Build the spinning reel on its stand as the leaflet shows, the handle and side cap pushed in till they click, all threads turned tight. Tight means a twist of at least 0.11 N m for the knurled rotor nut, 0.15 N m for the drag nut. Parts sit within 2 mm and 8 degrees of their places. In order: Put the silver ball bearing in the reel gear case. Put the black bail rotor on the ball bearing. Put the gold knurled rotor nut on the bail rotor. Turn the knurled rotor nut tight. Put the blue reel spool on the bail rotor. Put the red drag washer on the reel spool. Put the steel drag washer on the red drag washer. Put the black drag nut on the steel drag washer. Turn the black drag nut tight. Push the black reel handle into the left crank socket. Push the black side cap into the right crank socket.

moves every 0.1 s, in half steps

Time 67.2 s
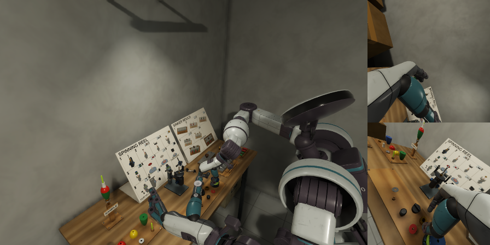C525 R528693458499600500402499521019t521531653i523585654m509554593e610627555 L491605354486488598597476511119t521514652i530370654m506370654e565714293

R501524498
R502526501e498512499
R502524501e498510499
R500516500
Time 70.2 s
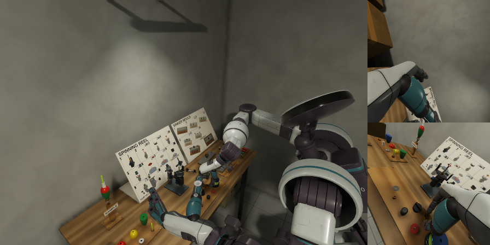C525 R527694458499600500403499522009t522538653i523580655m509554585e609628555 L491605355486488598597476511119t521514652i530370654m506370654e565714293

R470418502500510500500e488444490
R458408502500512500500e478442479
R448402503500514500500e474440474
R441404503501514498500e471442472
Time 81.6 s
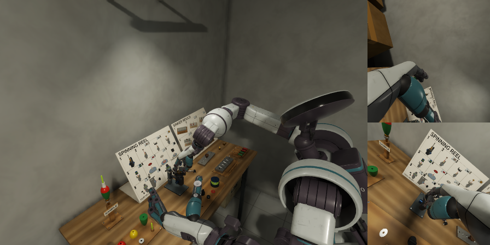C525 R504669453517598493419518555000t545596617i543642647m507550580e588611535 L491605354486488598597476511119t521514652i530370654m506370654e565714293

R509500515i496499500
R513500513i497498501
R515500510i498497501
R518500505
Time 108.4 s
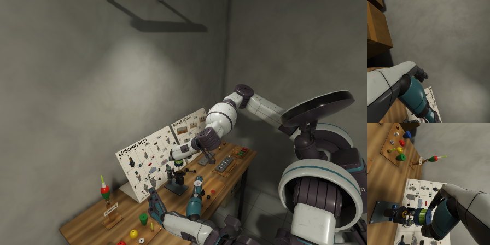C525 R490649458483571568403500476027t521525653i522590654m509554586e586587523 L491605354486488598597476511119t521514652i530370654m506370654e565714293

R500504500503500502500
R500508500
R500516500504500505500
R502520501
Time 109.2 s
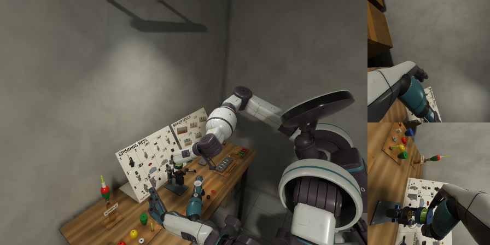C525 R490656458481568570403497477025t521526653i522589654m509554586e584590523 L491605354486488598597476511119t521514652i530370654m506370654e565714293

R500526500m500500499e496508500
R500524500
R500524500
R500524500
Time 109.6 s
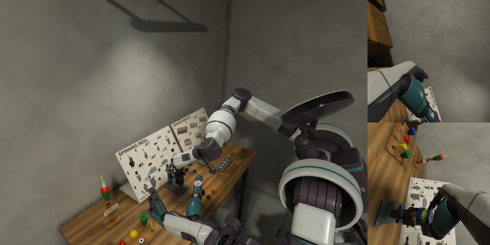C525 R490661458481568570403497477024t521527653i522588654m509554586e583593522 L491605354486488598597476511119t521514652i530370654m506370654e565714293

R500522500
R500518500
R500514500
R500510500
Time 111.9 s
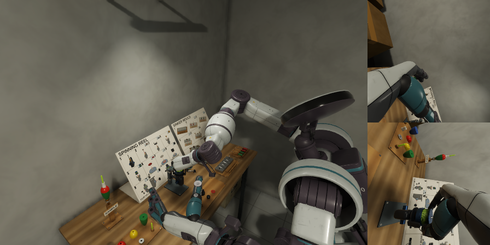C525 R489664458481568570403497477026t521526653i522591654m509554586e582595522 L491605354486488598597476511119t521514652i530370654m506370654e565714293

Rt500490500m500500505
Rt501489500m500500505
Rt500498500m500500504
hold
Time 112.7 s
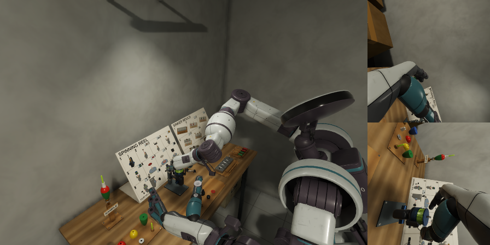C525 R490662458481568570403497477037t521519653i521597654m509554593e582595523 L491605354486488598597476511119t521514652i530370654m506370654e565714293

R502464501
R500466500
R498478499
R500490500
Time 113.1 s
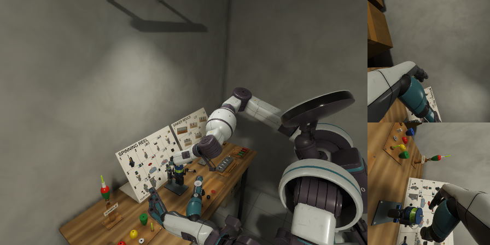C525 R490657458481569570403497476037t521519653i521597654m509554593e584592523 L491605354486488598597476511119t521514652i530370654m506370654e565714293

R500498500
hold
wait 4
R498500499
hold
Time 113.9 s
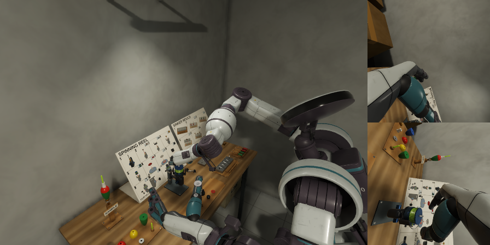C525 R489656458481568570403497477037t521519653i521597654m509554593e584592523 L491605354486488598597476511119t521514652i530370654m506370654e565714293

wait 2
Rt500500501
Rt500496501i500506501
Rt500486502i500517502
Rt500475500i500526499
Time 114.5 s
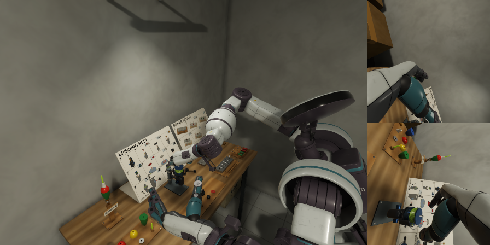C525 R489657458481568570403497477053t521509655i521610656m509554593e584592523 L491605354486488598597476511119t521514652i530370654m506370654e565714293

Rt500475498i501524497
Rt500482497
hold
hold
hold
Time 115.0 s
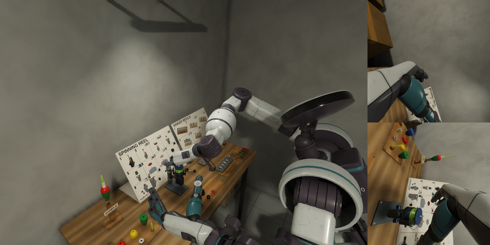C525 R489656458481568570403497477085t521486652i522629653m509554593e584592523 L491605354486488598597476511119t521514652i530370654m506370654e565714293

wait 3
R506504499t500506502i499493502e503492499
R514506497498500499500t500510502i499490502
R528506494494504501500t500512501i500488501
R539502494489510502500t500511500i500489500
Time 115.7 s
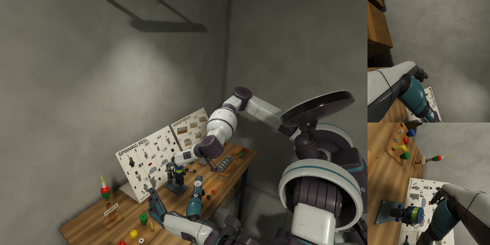C525 R492657457481570569403496477070t521496654i521618655m509554593e584591523 L491605354486488598597476511119t521514652i530370654m506370654e565714293

R552498493482514503500t500509499i500490499
R560492491477518502500t500509500i500490500e516504520
R565492492477520502500t500509500i500490496
R565494492477522502500t500509496i501490490
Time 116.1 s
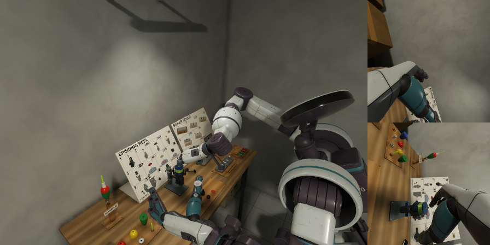C525 R504657456487578561401492489051t521508653i521604654m509554593e588593528 L491605355486488598597476511119t521514652i530370654m506370654e565714293

R565506492475522503500t501511489i502490485
R562514492475522503500t502510485i503491485
R561526494477522502500t502507487i502491491e509528523
R555532495477522502500t501506490i501492496e509526520
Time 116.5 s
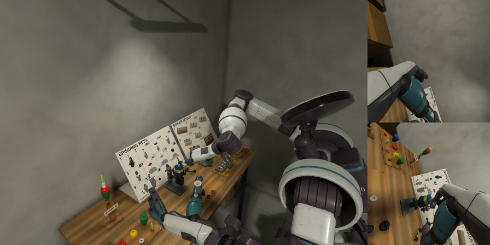C525 R517660454493588548401489505031t524521639i525590636m509554593e590598534 L491605355486488598597476511119t521514652i530370654m506370654e565714293

R551542495477522502500t501506494i501497499
R545546496475520503500t500507497i500497500
R540552497475520503500t500502499i500498500
R537556498475522503500t500501500
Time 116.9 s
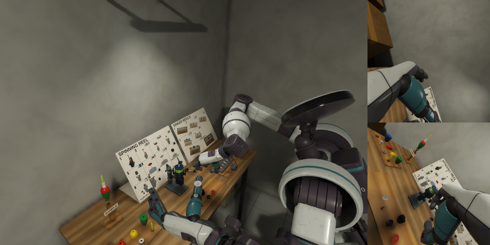C525 R526669452496595532403489521021t524528633i525585635m509554593e592607539 L491605354486488598597476511119t521514652i530370654m506370654e565714293

R534560498477522502500t500503500e508558524
R530560498477520502500t500501500i500499500e511560524
R527562498476520504500t500501499i500498499m500500497e513558520
R523564501476520504500t500502500i500501500m500501500
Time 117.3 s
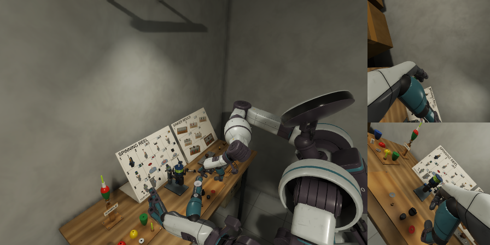C525 R533681451498599517407492537019t524529633i525584635m509554592e594620543 L491605354486488598596476511119t521514652i530370654m506370654e565714293

R518560502477518502500t500502500i500499500m500500499
R513558501480516501500i500499500m500500498
R509548501487512501500i500500501m500500501
R504538500492506502500i500501500
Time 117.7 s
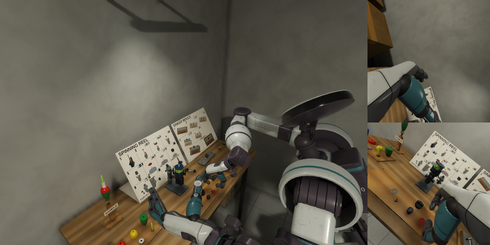C525 R536693451497600503412496548017t524532633i526583635m509554591e598632547 L491605355486488598597476511119t521514652i530370654m506370654e565714293

R503526499e505514503
R503516499
R501508498
hold
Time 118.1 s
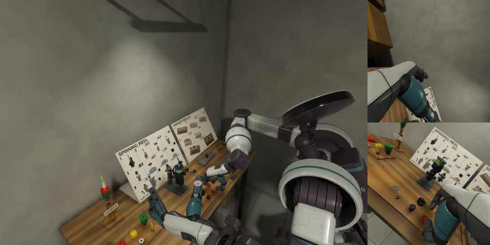C525 R536697451497600502413496549017t524532633i526584635m509555593e598635547 L491605354486488598597476511119t521514652i530370654m506370654e565714293

hold
hold
R500504500
R500508500
R500518500
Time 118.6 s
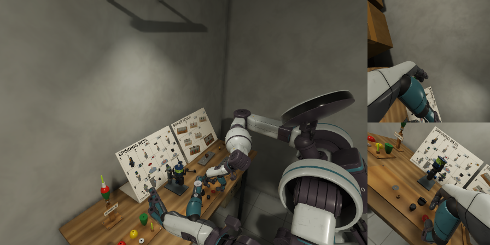C525 R536698451497600502413496549017t524532633i526584635m509555593e598635547 L491605354486488598597476511119t521514652i530370654m506370654e565714293

R500522500
R500526500
R500522500
R500518500
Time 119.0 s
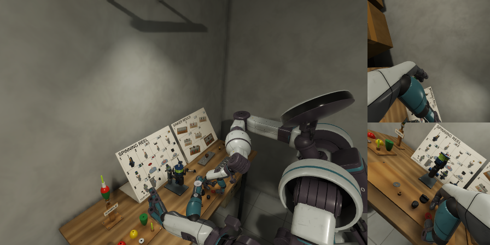C525 R536703451497600502413496549017t524532633i526584635m509555593e598638547 L491605354486488598597476511119t521514652i530370654m506370654e565714293

R500510500
R500506500
hold
R500500500t500503500i500497500
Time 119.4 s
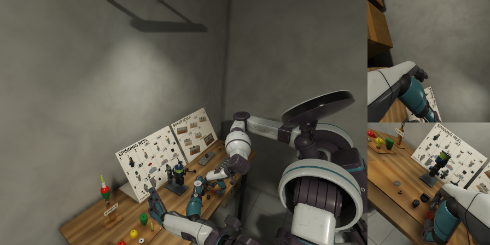C525 R536704451497600502413496549017t524532633i526584635m509555593e598640547 L491605354486488598597476511119t521514652i530370654m506370654e565714293

Rt500505500i500495500
hold
Ri501495500
Ri501495500
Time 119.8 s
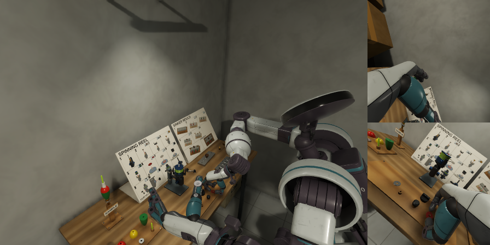C525 R536704451497600502413496549009t524537633i526578635m509555593e598640547 L491605354486488598597476511119t521514652i530370654m506370654e565714293

Rt500501500
Rt500502500i500496500
Rt500503500i500496500
Rt500500499i500499500
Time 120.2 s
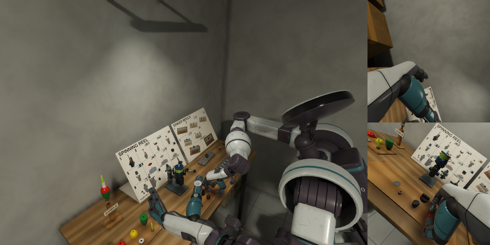C525 R536703451497600502413496549007t524538633i527575636m509555593e598639547 L491605354486488598597476511119t521514652i530370654m506370654e565714293

Rt500502498i500498498m500500496
hold
Rt500503500i500497499m500500496
Rm500500496
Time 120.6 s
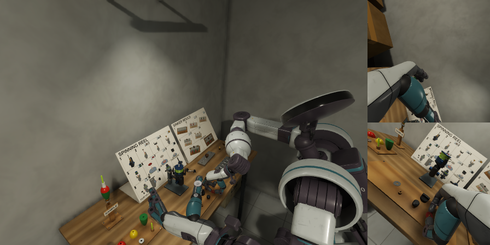C525 R536703451497600502413496549006t524538632i527574635m509555588e598640547 L491605354486488598597476511119t521514652i530370654m506370654e565714293

Rm500500496
Rm500500496
R500502500m500500496
R500492500
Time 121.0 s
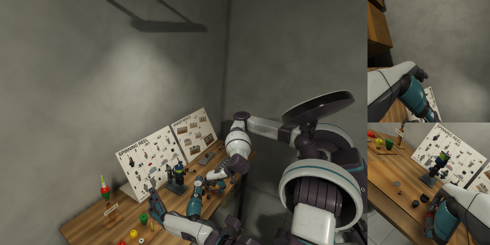C525 R536703451497600502413496549006t524538633i527574635m509555583e598639547 L491605354486488598597476511119t521514652i530370654m506370654e565714293

R500480500e496480495
R492454502t501504499i501496499m500501498e497464498
R483434504e498456499
R467414507e498448496
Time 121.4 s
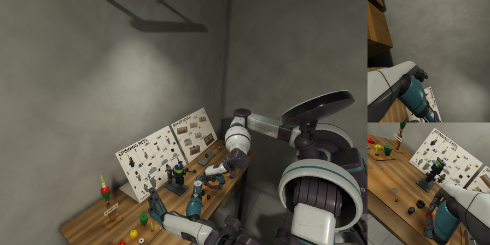C525 R534693452497600502413496549006t524538633i527573635m509556581e598634547 L491605354486488598597476511119t521514652i530370654m506370654e565714293

R450408511e496446495
R432406514500502500500e490444489
R423412517e488448485
R414416519e488452485
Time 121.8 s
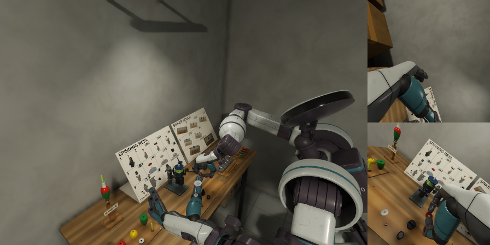C525 R520675454497600502413497549006t524538633i527573635m509556580e596623545 L491605354486488598597476511119t521514652i530370654m506370654e565714293

R412424519e486462484
R407430519e481466478
R406440521e479472477
R411452521
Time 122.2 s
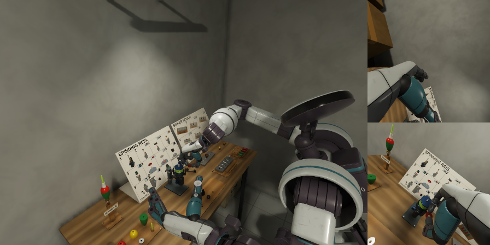C525 R502661458498600501413498549006t524539633i527573635m509556580e593615541 L491605354486488598596476511119t521514652i530370654m506370654e565714293

R420466518
R436486514
R453504510
R474516507
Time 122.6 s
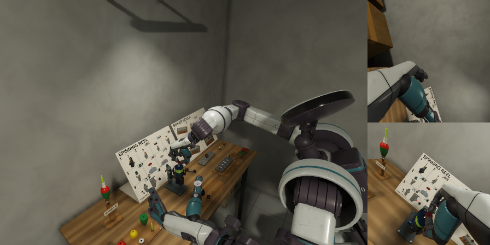C525 R490659460498600501413498549006t524539633i527573635m509556580e589615537 L491605354486488598596476511119t521514652i530370654m506370654e565714293

R489518502
R498512499
Re502496501
R500500500502500501500
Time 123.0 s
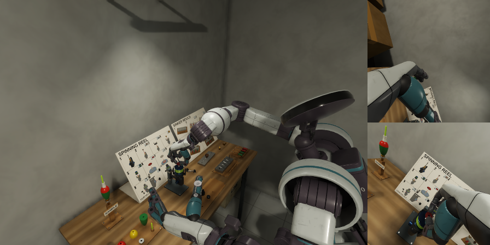C525 R489661460497600502413497549006t524539633i527573635m509556580e588616537 L491605354486488598597476511119t521514652i530370654m506370654e565714293

hold
hold
R502506501
R502510501
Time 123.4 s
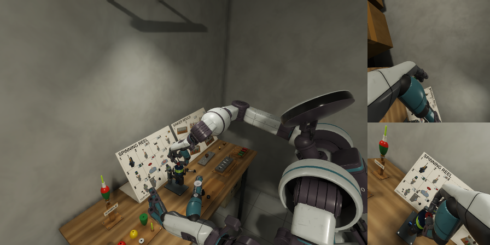C525 R489661461497600502413496549006t524539633i527573635m509556580e588615537 L491605354486488598597476511119t521514652i530370654m506370654e565714293

R500514500
R500514500
R500516500
R500516500
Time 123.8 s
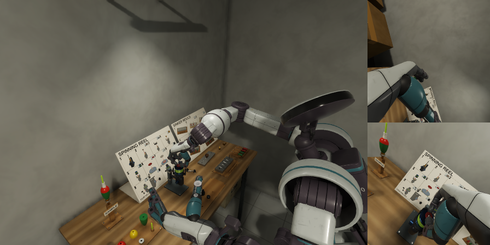C525 R489664461497600502413496549006t524538633i527573635m509556580e588617537 L491605354486488598597476511119t521514652i530370654m506370654e565714293

R500514500
R500508500
R500504500
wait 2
Rt500502499i500498499
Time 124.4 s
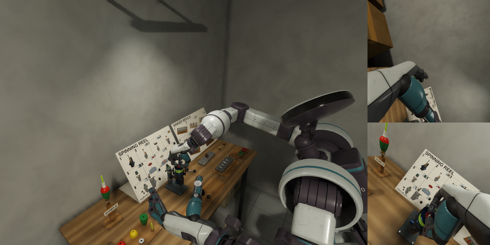C525 R489666461497600502413496549006t524538633i527573635m509556580e588618537 L491605354486488598597476511119t521514652i530370654m506370654e565714293

Rt499500500i500499500
Rt500499500i500501500
hold
Rt501498500i500502500
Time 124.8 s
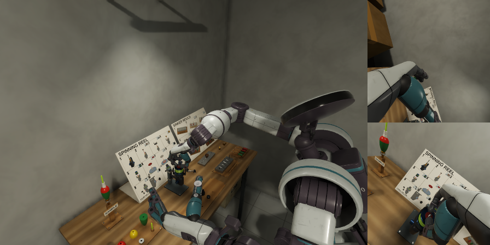C525 R489666461497600502413496549007t524538633i527574635m509556580e588618537 L491605354486488598597476511119t521514652i530370654m506370654e565714293

Ri500502500
Rt500494500i499507500m500500501
Rt500492500i499511500m500499506
Rt500492501i498510500m500500507
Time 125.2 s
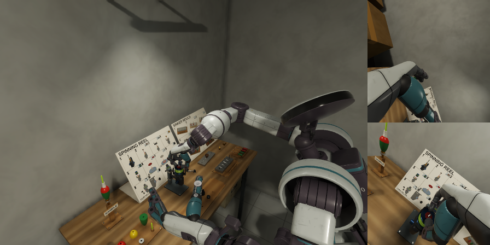C525 R489666461497600502413496549015t524533633i527580635m509555582e588618537 L491605354486488598597476511119t521514652i530370654m506370654e565714293

Ri498507500m500500507
R500498500t500499501i499502501m500499507
R500496500t499500500
R500490500t500503499i501497499m500499501
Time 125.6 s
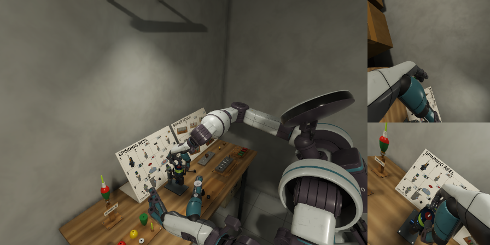C525 R489665461497600502413496549020t524529634i525586636m509554592e588618537 L491605354486488598597476511119t521514652i530370654m506370654e565714293

R500486500t500504499i501496499m500500496
R500486500t500501500i500499500m500500501
R500492500t500501500
Ri500499500m500500502
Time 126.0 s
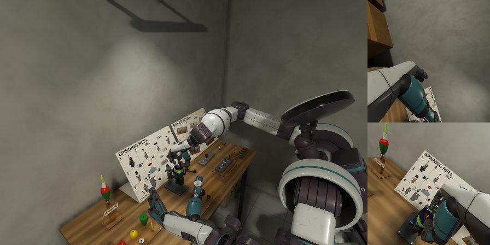C525 R489663461497600502413496549017t524532633i526584635m509554592e588617537 L491605354486488598597476511119t521514652i530370654m506370654e565714293

Ri500499500m500501501
hold
R500498500t500501500i500499500m500501500
R500492500
R501482498t500499500i500501500e501484498
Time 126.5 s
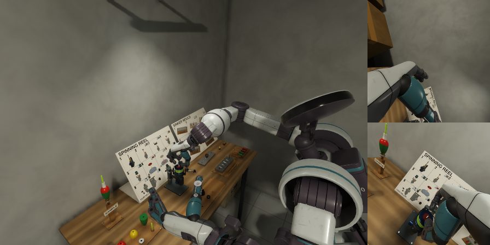C525 R489663461497600502413496549015t524533633i526582635m509555592e588617537 L491605354486488598597476511119t521514652i530370654m506370654e565714293

R507474485500498500500i500502500m500499500e499478494
R516474468500496500500e493478488
R528494445500494500500
R538518429500494500500
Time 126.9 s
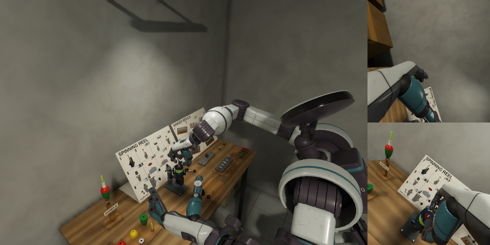C525 R492659455497600502412496547017t524532633i526584635m509554592e587614535 L491605354486488598597476511119t521514652i530370654m506370654e565714293

R540542423500492500500
R540560423498492499500e475524477
R539574428498492499500e472530473
R536580433500492500500e475536477
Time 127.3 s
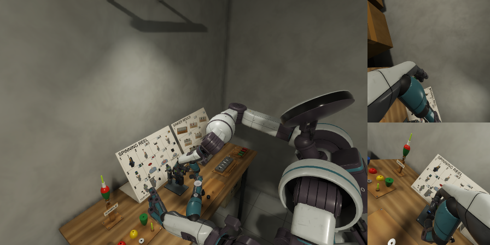C525 R500669440496600502410496543017t524532633i526584635m509554592e582618530 L491605354486488598597476511119t521514652i530370654m506370654e565714293

R532588439500490500500e475550477
R527588446499490497500e478548479
R524584456499492497500e481546481
R520574465500494500500e486540484
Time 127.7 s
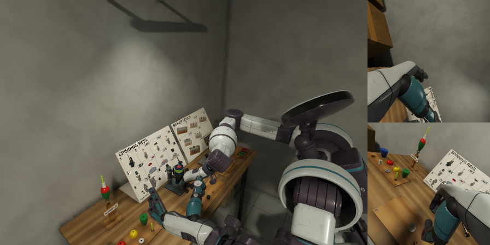C525 R506687429497600502407497537017t524532633i526584635m509554592e577627526 L491605354486488598596476511119t521514652i530370654m506370654e565714293

R516564475500496500500e490536489
R511548483499496502500e496528495
R505536492
R501522498
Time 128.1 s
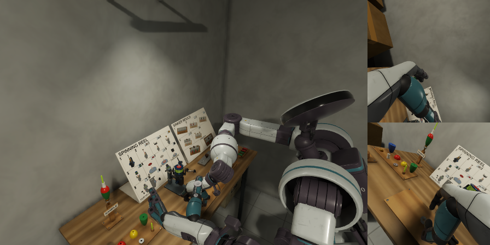C525 R509697425496600502406496535017t524532633i526584635m509554592e576634524 L491605354486488598597476511119t521514652i530370654m506370654e565714293

hold
hold
R500500500
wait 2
R500504500
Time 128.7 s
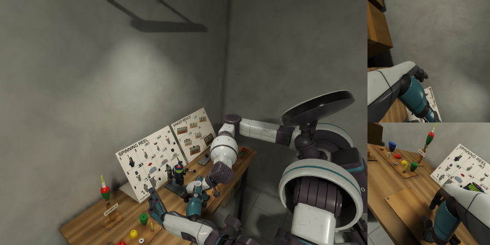C525 R508699425496600501406496535017t524532633i526584635m509554592e576635524 L491605354486488598597476511119t521514652i530370654m506370654e565714293

R500510500
R500518500
R500524500
R500526500499500497500
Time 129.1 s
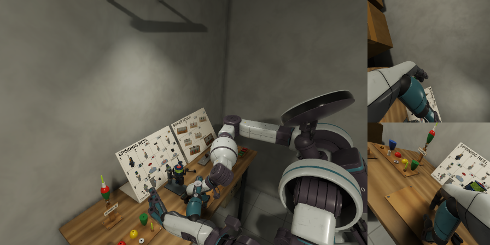C525 R508702425496600501406496535017t524532633i526584635m509554592e576637524 L491605354486488598597476511119t521514652i530370654m506370654e565714293

R500522500
R500516500500500500500e498502496
R500512500
hold
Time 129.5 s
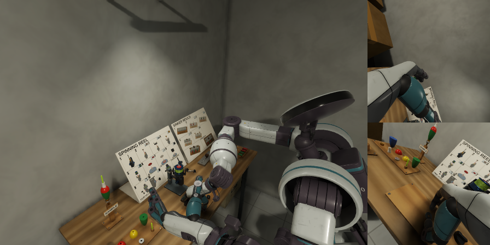C525 R508705425497600501406497535017t524532633i526584635m509554592e576638524 L491605354486488598597476511119t521514652i530370654m506370654e565714293

R500506500t500500501
Rt500501501i500499501
Rt500504501i500496501
hold
Rt500504500i500495500
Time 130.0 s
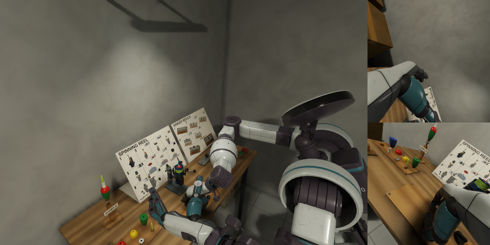C525 R508705425497600501406497535012t524535633i526581635m509554592e576638524 L491605354486488598597476511119t521514652i530370654m506370654e565714293

Ri501495500
hold
Rt500502501i500496501
Rt500502501i500496501
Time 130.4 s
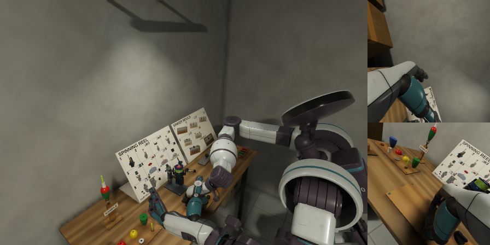C525 R508705425497600501406497535008t524537633i526576635m509554592e576638524 L491605354486488598597476511119t521514652i530370654m506370654e565714293

Rt500503501i500496501
Rt500500501i500499500
Rt500501499i500499499
Rt500502498i500497498m500500496
hold
